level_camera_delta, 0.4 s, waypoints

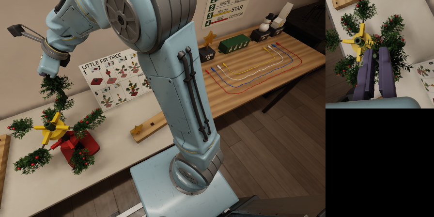R -393 342 379, -73 67 -17, -23 -1 97, 7. Base. Camera 811, 0 83 55, 100 0 0

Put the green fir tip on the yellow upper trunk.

R462513428499499499493 B500500500
